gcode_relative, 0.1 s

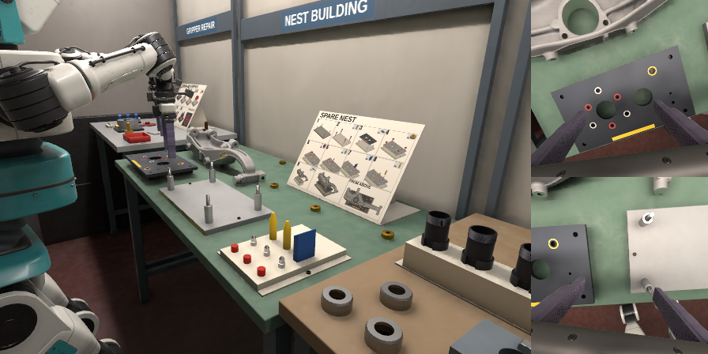R 496 94 120, 0 0 -100, -41 -91 0, 122. L 601 333 150, 0 0 -100, -40 -92 0, 122. Base. Camera -95 -956 384, 68 67 -30, 70 -71 0

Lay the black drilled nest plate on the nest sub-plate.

T2 G91 G1 X0.4 Y-0.3 Z0.1
M100 (base) -0.2 0.0 1.3
